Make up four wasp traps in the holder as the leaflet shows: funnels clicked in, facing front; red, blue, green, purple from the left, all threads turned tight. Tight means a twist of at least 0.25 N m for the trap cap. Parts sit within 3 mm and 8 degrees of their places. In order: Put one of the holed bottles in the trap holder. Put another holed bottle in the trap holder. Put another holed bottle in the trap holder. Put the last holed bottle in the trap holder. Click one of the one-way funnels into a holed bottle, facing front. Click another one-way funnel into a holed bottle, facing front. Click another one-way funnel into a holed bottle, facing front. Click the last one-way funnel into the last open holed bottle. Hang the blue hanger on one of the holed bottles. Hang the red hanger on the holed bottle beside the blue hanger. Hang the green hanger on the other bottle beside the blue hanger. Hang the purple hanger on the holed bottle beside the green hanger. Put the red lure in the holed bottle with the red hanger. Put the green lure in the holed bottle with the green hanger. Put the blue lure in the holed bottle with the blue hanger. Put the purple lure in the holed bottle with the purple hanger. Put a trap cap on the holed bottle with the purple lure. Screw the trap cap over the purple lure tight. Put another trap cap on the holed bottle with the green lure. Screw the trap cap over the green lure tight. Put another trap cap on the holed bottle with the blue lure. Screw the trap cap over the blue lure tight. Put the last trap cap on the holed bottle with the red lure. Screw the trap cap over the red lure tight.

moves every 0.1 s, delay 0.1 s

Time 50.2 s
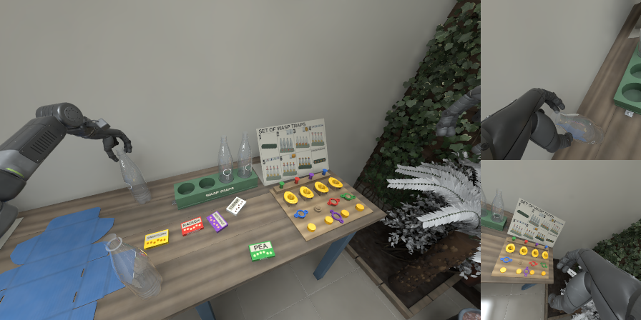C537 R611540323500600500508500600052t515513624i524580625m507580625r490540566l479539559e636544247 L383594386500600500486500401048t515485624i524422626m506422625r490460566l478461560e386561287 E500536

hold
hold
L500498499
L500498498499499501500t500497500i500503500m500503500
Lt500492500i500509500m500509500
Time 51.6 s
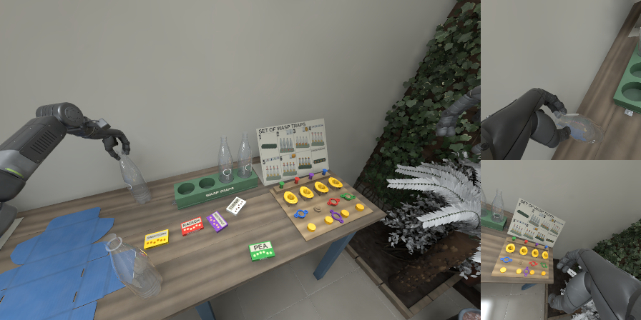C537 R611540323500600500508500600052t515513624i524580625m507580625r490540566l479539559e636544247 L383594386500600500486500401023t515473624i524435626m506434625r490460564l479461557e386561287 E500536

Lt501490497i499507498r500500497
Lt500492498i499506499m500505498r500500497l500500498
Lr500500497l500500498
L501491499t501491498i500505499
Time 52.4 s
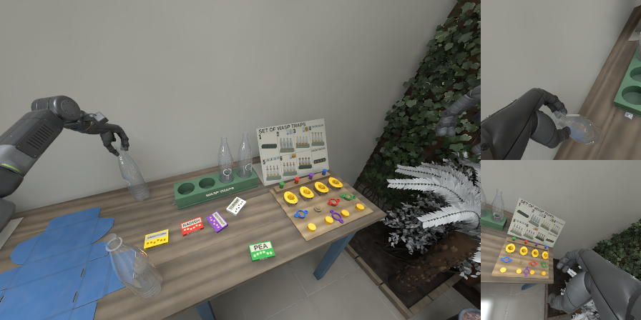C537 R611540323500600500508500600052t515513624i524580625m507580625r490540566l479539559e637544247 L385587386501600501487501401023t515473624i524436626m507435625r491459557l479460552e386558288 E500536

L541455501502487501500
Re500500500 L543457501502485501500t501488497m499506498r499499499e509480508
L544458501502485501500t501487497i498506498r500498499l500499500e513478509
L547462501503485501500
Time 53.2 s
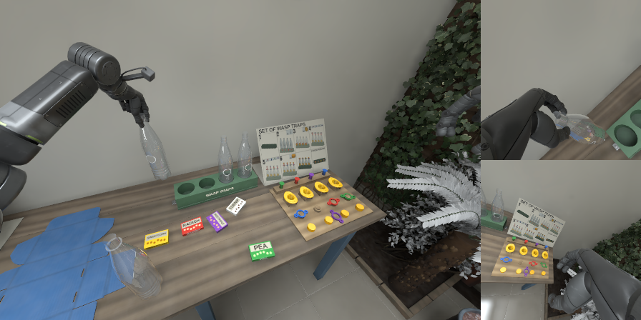C537 R611540323500600500508500600052t515513624i524580625m507580625r490540566l479539559e636545248 L418559388497600507523507403023t515473624i524436625m506435625r490457556l478458551e396545295 E500536

L558507502502485501500e535495521
L557514502503485501500e536498520
L556520501503485501500t501489497i499506498e538501519
L554524500503486501500t501488497i498507498
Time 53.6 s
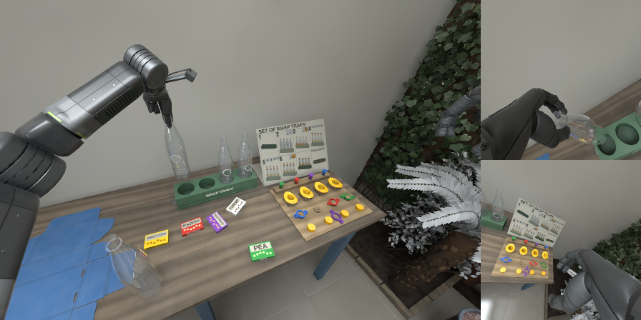C537 R611541323500600500508500600052t515513624i524580625m507580625r490540566l479539559e636545247 L440562389495599509541510409022t515473624i524436625m506435625r490457556l478458551e408544303 E500536

L552527501502486501500t501487497
L544523501502488500500
L532517500502491500500t501491498i499505499m500504499
L517508499501494500500t501490498
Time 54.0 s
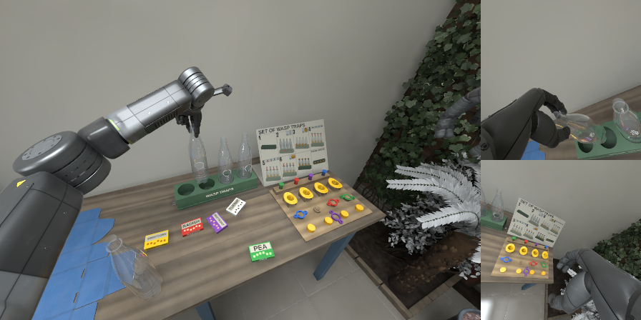C537 R611542323500600500508500600052t515513624i524580625m507580625r490540566l479539559e636545247 L460572390492599511557513419022t515473624i524435625m506435625r490457556l478458551e424547310 E500536

Lt501491498
L500499499
hold
L499499499
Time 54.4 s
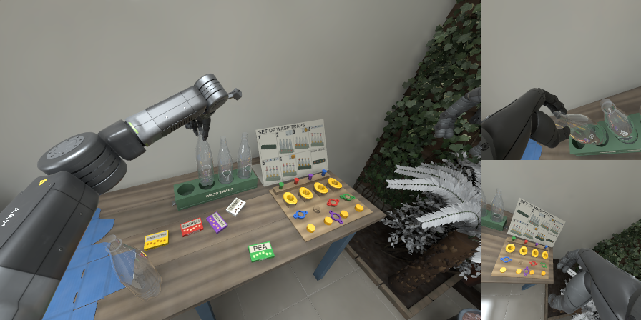C537 R611541323500600500508500600052t515513624i524580625m507580625r490540566l479539559e636545247 L464574390491599511561514422023t515473624i524435626m506435626r490457556l478458551e428548311 E500536

hold
hold
hold
hold
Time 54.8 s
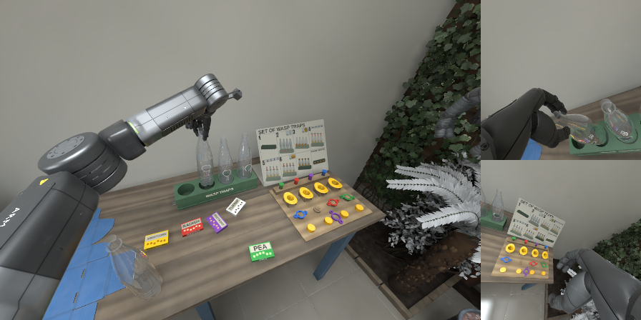C537 R611541323500600500508500600052t515513624i524580625m507580625r490540566l479539559e636545247 L465574390491599511561514422023t515473624i524435626m506435626r490457556l478458551e429548311 E500536

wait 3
L498499499
hold
hold
L499500498501499500500
L499502498501497500500
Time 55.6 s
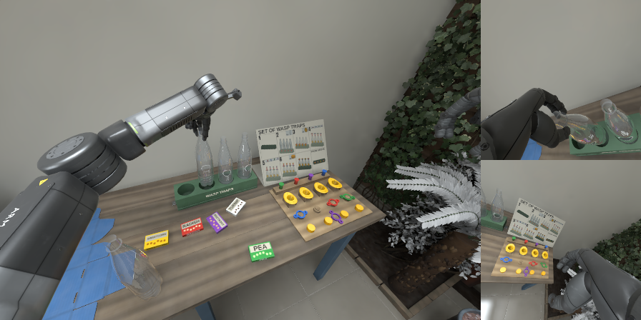C537 R611541323500600500508500600052t515513624i524580625m507580625r490540566l479539559e636545247 L464574390491599511561514422023t515473624i524435626m506435626r490457556l478458551e428548311 E500536

L499504498501496500500
L500505498501496500500
L500505498501497501500
L499505498
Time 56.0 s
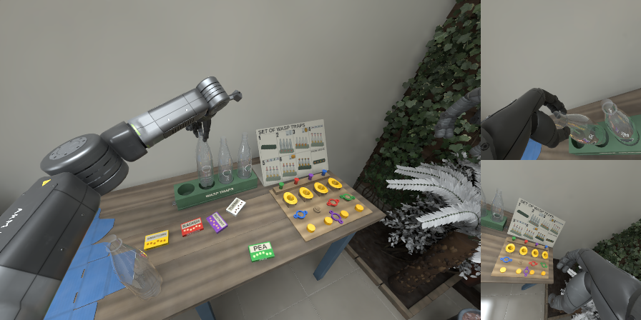C537 R611541323500600500508500600052t515513624i524580625m507580625r490540566l479539559e636545247 L464576390491599512564515425023t515473624i524435626m506435626r490457556l478458551e429549311 E500536

L499505499500499500500
L498505499
L499504498
L500503496
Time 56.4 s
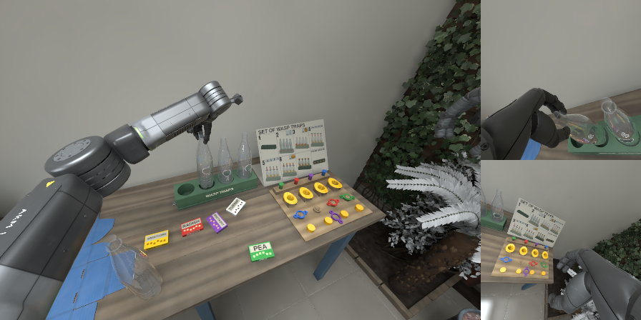C537 R611541323500600500508500600052t515513624i524580625m507580625r490540566l479539559e636545247 L465578390490599512565515426023t515473624i524435626m506435626r490457556l478458551e430551311 E500536

L501502496
L500503498
L499503500
L498504501499500500500
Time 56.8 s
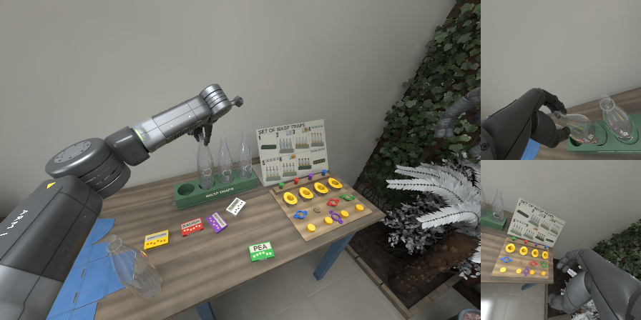C537 R611541323500600500508500600052t515513624i524580625m507580625r490540566l479539559e636545247 L465580389490599512565515426023t515473624i524435626m506435626r490457556l478458551e429552311 E500536

L498503500
hold
L498500499500500499500
hold
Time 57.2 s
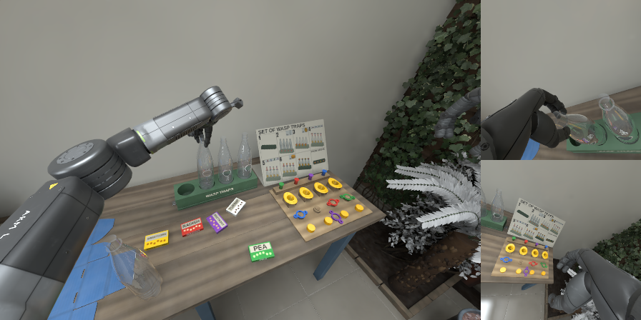C537 R611541323500600500508500600052t515513624i524580625m507580625r490540566l479539559e636545247 L465581390490599511565515426023t515473624i524435626m506435626r490457556l478458551e430552311 E500536

hold
L494503505498500498500
L490508511495500497500
L487512514494499496500
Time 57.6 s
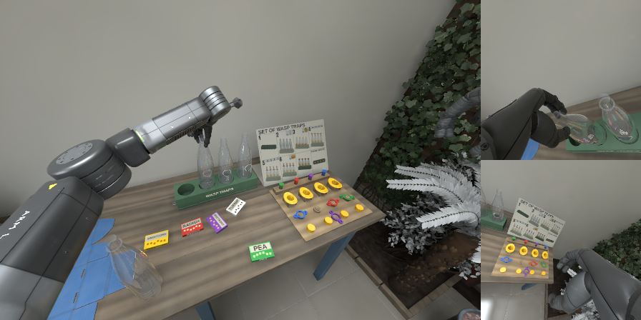C537 R611541323500600500508500600052t515513624i524580625m507580625r490540566l479539559e636545247 L464582391491599510565513425023t515473624i524435626m506435626r490457556l478458551e429552311 E500536

L488513514494500495500
L490515511495500496500
L492515508497500497500
L495514503
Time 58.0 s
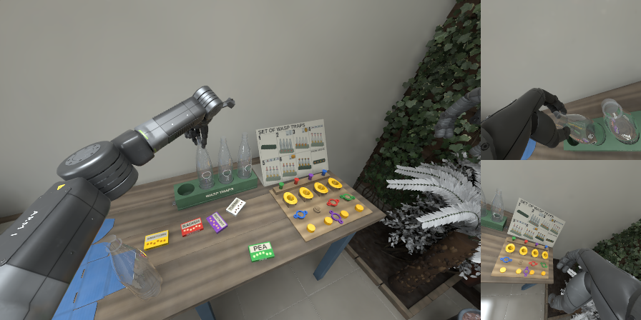C537 R611541323500600500508500600052t515513624i524580625m507580625r490540566l479539559e636545247 L460587396497600502566503425023t515473624i524435626m506435626r490457556l478458551e433554312 E500536

L497511501500500499500
L498506499
hold
hold
